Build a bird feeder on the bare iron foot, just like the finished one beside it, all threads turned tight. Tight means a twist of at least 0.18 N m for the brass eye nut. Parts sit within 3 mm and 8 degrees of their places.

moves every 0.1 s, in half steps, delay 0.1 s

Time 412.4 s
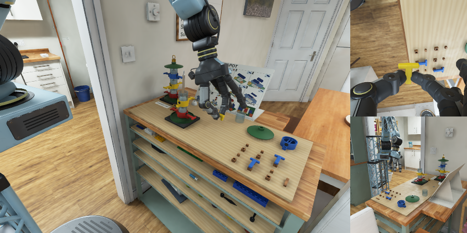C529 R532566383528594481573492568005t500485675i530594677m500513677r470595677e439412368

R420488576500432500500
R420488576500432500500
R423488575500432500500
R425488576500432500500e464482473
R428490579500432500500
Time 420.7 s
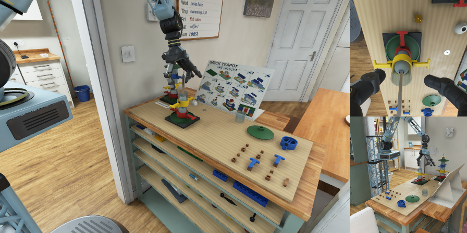C529 R509567464515598484582496557067t500447676i530625657m500538665r470622659e445427405

R545506537498568499500t500511488
R548506536498568499500t500511484
R549506534498568499500t500509494i500499501m500496499r500502498
R548504536497568501500t500507502i500495504m500488496r500499500
R548504536497570501500t500497502i500500499m500501500r500503497e542568536
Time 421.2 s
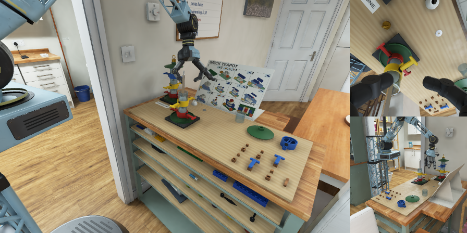C529 R521568473502597476600497498045t500464662i530624657m500532660r470622660e453442419

R548506536499570502500t500499495i500502499m500504501r500504496
R549506533499568502500t500499495r500505496
R547508534499568502500r500505496
R541518538500568500500t500500499
R534530539503568499500
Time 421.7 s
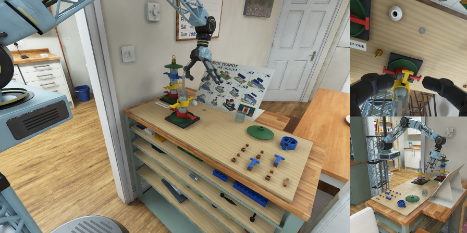C529 R533570482485596478580498440047t500464659i530625657m500533660r470623659e464461427

R523550546506568496500
R512568550507568494500
R505584553506568491500
R501588556506568491500
R499584551506562491500
